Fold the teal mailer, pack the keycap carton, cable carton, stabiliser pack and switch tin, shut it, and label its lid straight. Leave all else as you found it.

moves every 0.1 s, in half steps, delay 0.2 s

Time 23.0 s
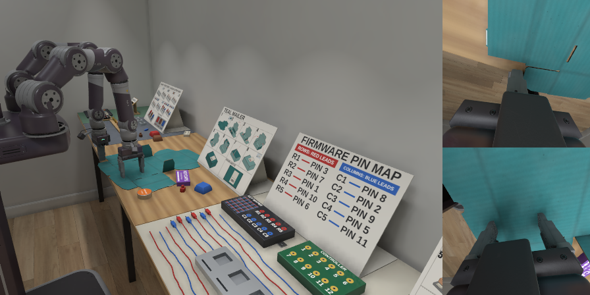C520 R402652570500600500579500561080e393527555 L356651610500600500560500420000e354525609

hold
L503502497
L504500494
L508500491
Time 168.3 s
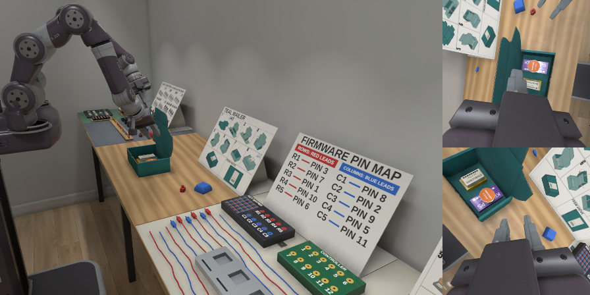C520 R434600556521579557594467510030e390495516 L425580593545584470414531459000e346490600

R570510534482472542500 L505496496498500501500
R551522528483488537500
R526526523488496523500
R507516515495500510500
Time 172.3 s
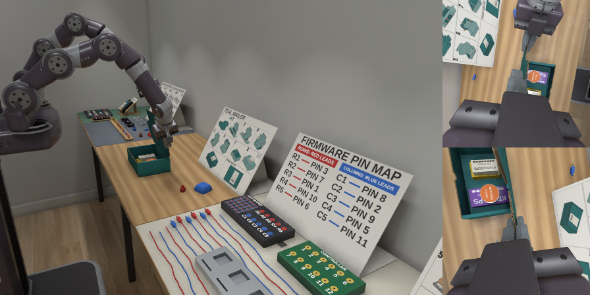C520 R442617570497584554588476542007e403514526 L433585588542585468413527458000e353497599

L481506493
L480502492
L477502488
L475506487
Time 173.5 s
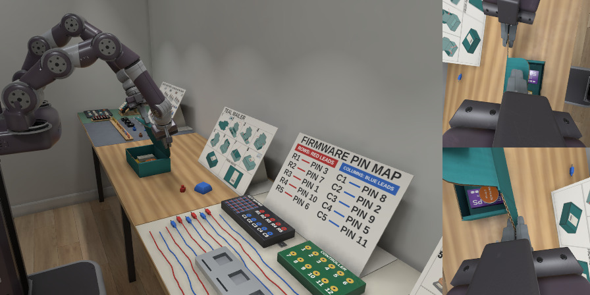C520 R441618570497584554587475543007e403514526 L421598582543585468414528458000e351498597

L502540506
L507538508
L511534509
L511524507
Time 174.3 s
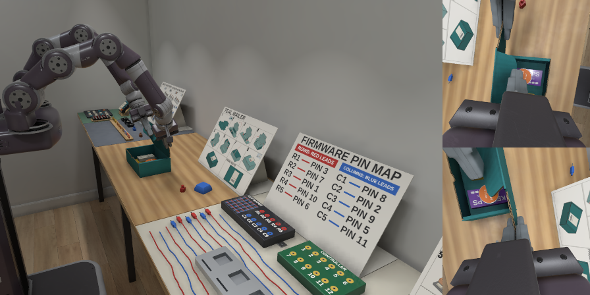C520 R442618571497584554587476542007e403514526 L422608583542585469413527458000e355504597

L481438533
L478440570500500500521
L471460593
L465482606500500500509
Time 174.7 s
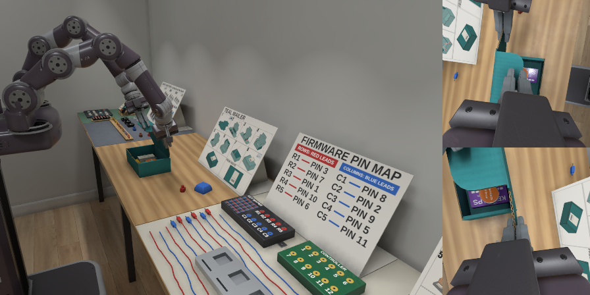C520 R442617570497584554587476542007e403514526 L418597587543585469414528458021e347495600

L463496608
L461500609501500502509
L461504609
L463508608500500500505
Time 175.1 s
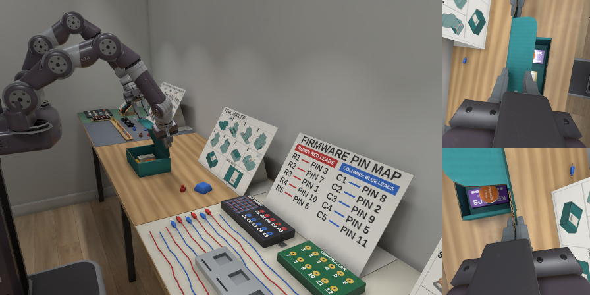C520 R442617570497584554587476542007e403514526 L411593609543585469414528458039e343494612

L474524603498500501500
L486540595496500501500
L499548570494500502500
L507544540495500504500
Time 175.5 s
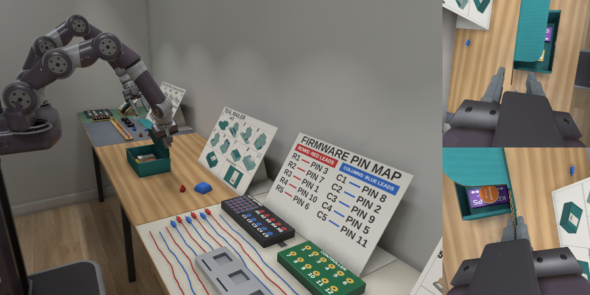C520 R442617570497584554587476542007e403514526 L405597632542584467413527458044e342500626

L505524517
L501506504
hold
hold
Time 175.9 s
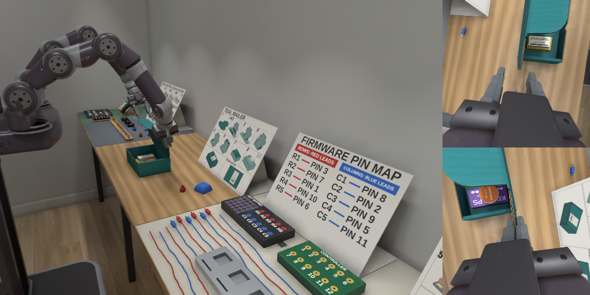C520 R442617571496584554587476543007e403514526 L407605640540584464413524457044e345507631

hold
hold
L496518489499494498496
L496534476500490500500
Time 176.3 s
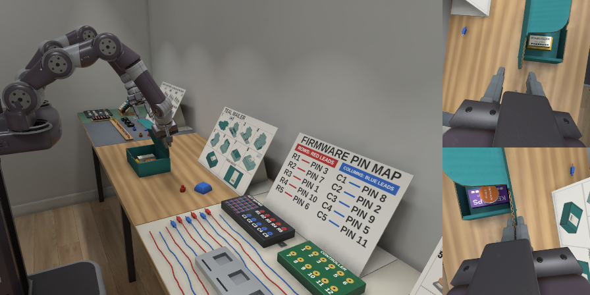C520 R442617570497584554587476542007e403514526 L407605640540584465413524457044e345507631

L503540476500492500500
L511538482500496500482
L512530486500500500500
L510520491502500499478
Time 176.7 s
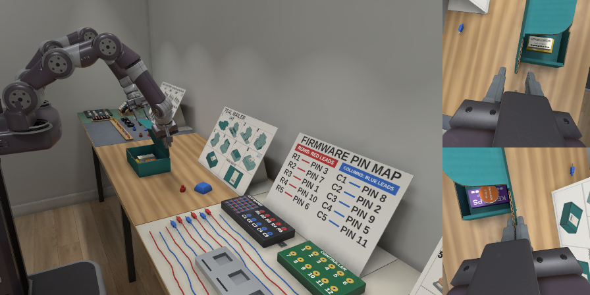C520 R442617570497584554587476542007e403514526 L407612636542584466415524452027e348511630

L504510494
L498504494500500500500
hold
L501504496
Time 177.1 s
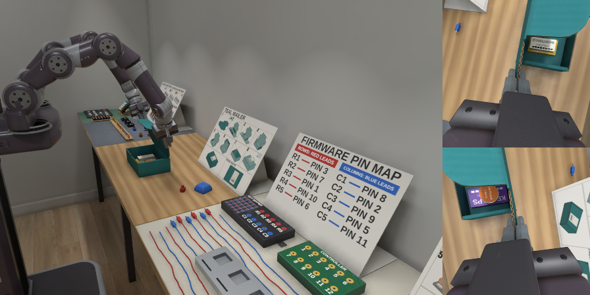C520 R441617570497584554587476543007e403514526 L409616634543584467415524452007e350512630

hold
R498498501502502499500 L499504496500498500500
R496500499504510501500 L496506493497486497500
R489502499508522504500 L490506489492470496500
R482504497512538505500 L486508481490454495500
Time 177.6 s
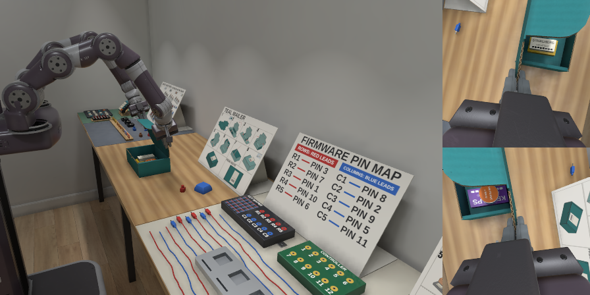C520 R441617570498584554588476541007e403514526 L409616634544584467417525451007e349512630

R476504497514554506500 L484508478487442494500
R470506499515564508500 L485510473487434492500
R467506502516570510500 L488510470485430492500
R466506507516570510500 L490508470486430494500
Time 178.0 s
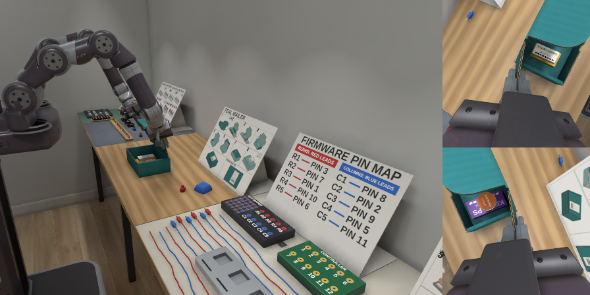C520 R438618570513579560597478508007e399511525 L406617631558579479442522422007e345510625

R468506510514570510500 L492508469486430494500
R471506514514570510500 L495508470485428492500
R472504517516570510500 L499506471487428492500
R475502521515568508500 L504504473487430492500
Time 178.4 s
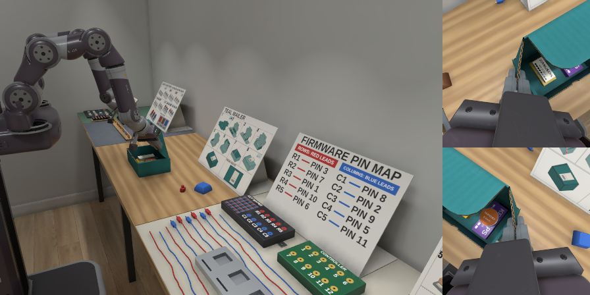C520 R432619571540574554588487454007e390510532 L404618625567574504492514401007e344511612

R478502522515566508500 L507504475487434492500
R480502521516558503500 L505504477490444489500
R482504516516546497500 L502506480494454487500
R483510507515524489500 L498512486501474483500
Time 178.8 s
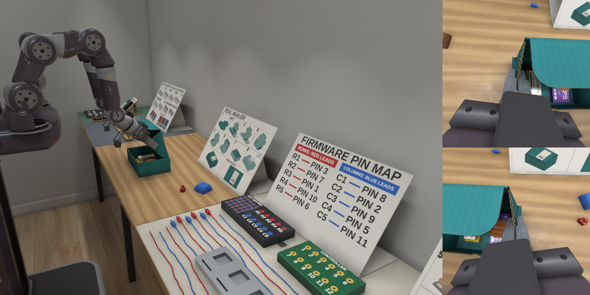C520 R427620575559572537554498416007e380512545 L405619619563572530541502409007e348513597

R485514499515506481500 L493516490510492478500
R487518494513498475500 L487518494515502474500
R489520493512494471500 L486520494517506474500
R489522493511492469500 L488522495519508473500
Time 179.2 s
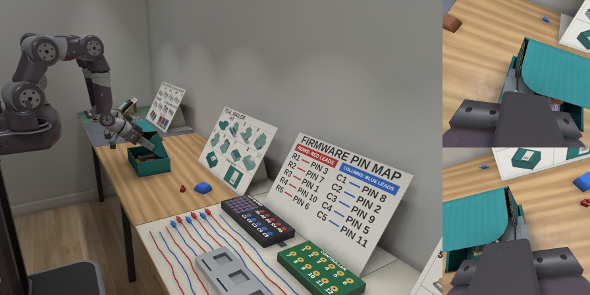C520 R424623575572561534541503409007e378521551 L404622616567561543555497417007e351521591

R489522493511490469500 L488522495519510475500
R491520492510490472500 L488520495518510477500
R494518494507492477500 L491516497517508482516
L493508498511504488500
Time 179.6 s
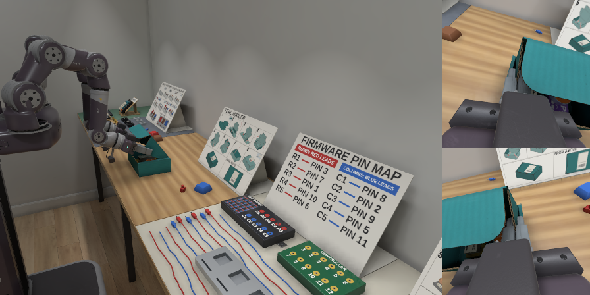C520 R422627574581540543547501411007e380538554 L401626616579541545550499413007e353537589

R496504499501498496500
hold
L497496497
L487492492
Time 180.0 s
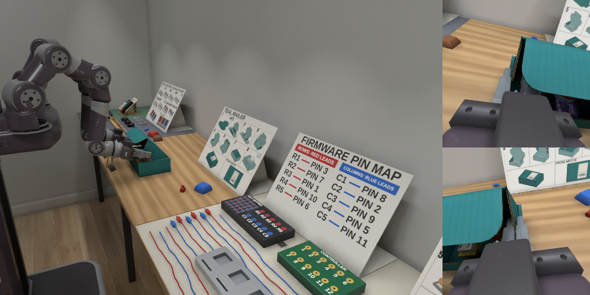C520 R422629573583532546549499413007e380543554 L400628616583532546548501412023e354542589

L474488485
L459482477
R499498498 L447478479500500500500
L448480515
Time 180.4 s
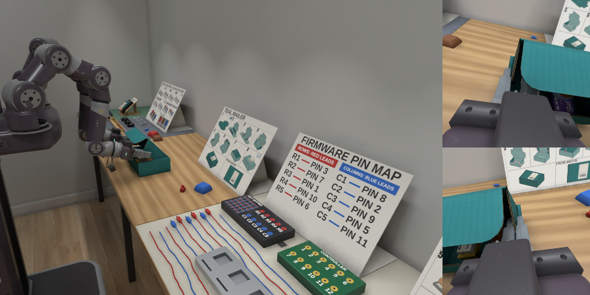C520 R422629573583532546549499413007e380543554 L396627614583532546548501412023e352539586

L456484552501504504506
L470468545502526525500
L482448516504548545506
L492442494508562550500
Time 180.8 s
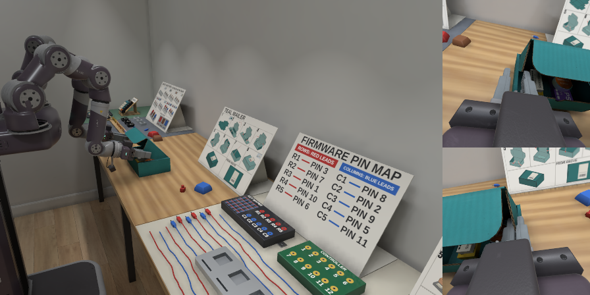C520 R422629573583532546549499413007e380543554 L386623618583536542544504410029e348531598

L503444482509570548507
L517452474510574543500
L526458469510576539507
L537468465511578534500
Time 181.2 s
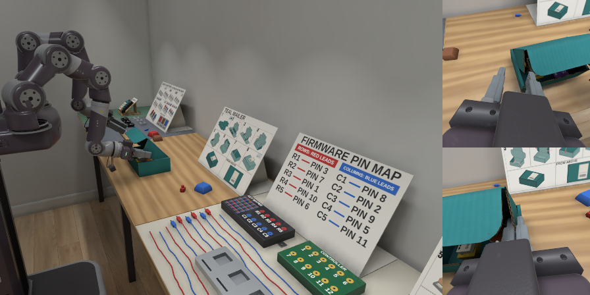C520 R422629573583532546549499413007e380543554 L386611617577564507495517402042e335503611

L546474460510578530506
R499500498 L552482454509576529500
L556488446509572527500
L556500434507556521500
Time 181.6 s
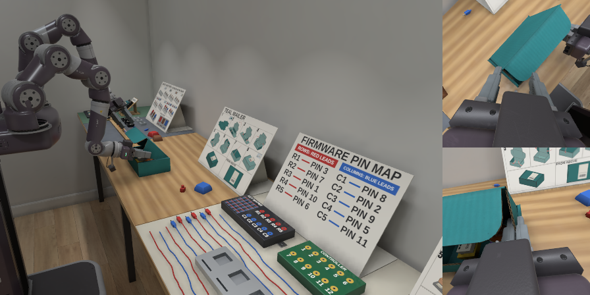C520 R422629573583532546549499413007e380543554 L394604609553581474439516423055e340494612

L551512425504536513500
L543514432502518506500
L531514446501506502503
L515508468
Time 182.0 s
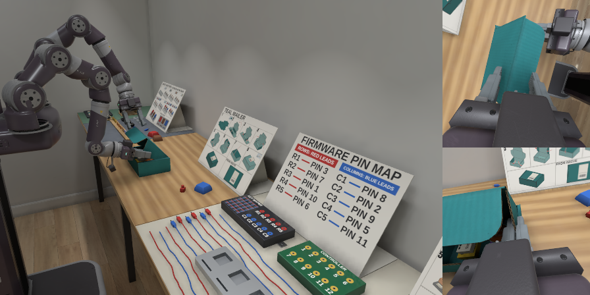C520 R422629573583532546549499413007e380543554 L407605594529588463414508450055e352499605

L505502488499500498500
hold
hold
hold
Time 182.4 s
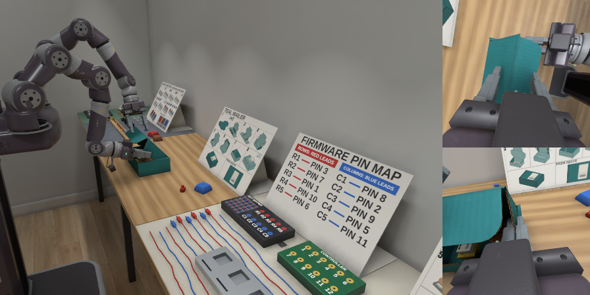C520 R422629573583532546549499413006e380543554 L410607589529588463413508451058e354500603

hold
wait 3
L499498496
hold
L497498499
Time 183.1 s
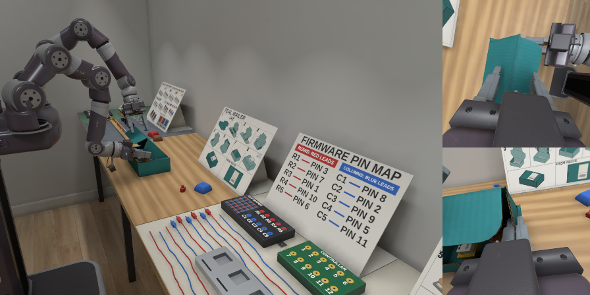C520 R422629573583532546549499413006e380543554 L410607589529588463413508451058e354500603

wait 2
L496510501501502497500
L494524502501506497500
L496528501501504497500
R499500498500500500516 L498522501501502497500
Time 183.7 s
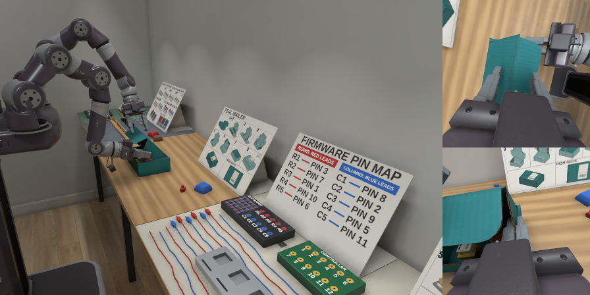C520 R422629573583532546549499413007e380543554 L410609589529588463413509452058e355502604

L496514499
hold
hold
hold
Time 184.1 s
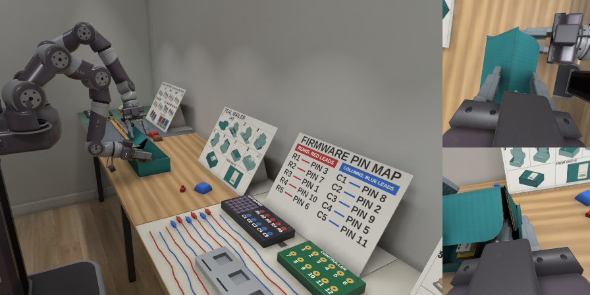C520 R422629573583532546549499413023e380543554 L409613589529588463412510454058e356504604

R487492494
R475488487
R460484479500500500500
R451480472
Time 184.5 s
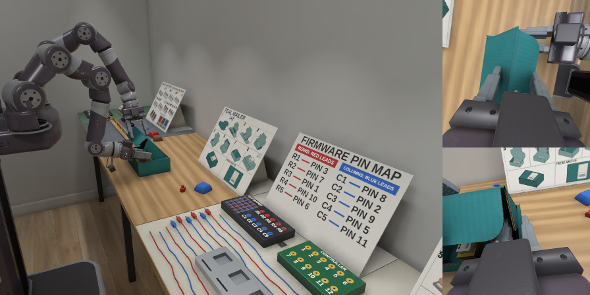C520 R420629572583532546549499413023e379542554 L409613589529588463412510454058e356504604

R476480453
R517486434500498500496
R543496459489480504500
R554502504475456506497
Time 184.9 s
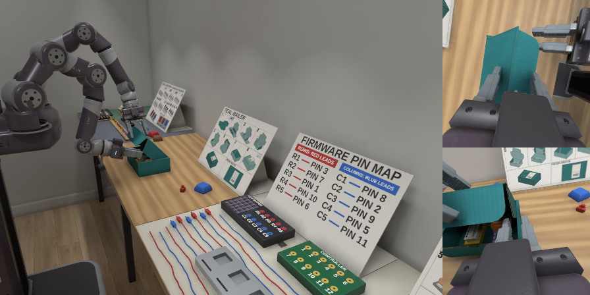C520 R414625564582533546549499413022e382540548 L409613589530588463412510454058e356504604

R554502531466440507500
R549500535464434507496
R548500533464434507500
R547502529463436510497
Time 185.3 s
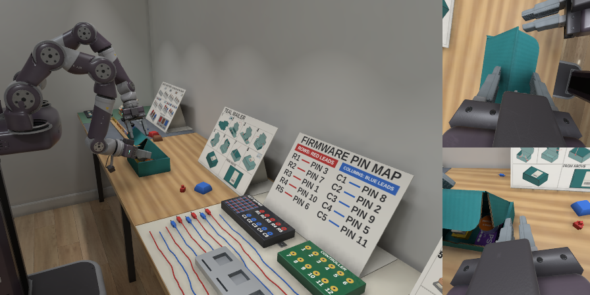C520 R425626565562546563575487435011e396529529 L409613589529588463412510454058e356504604

R548504531461434510500
R550504532461432508500
R549504535463434508500e544498526 Le500502500
R542506539464436507500
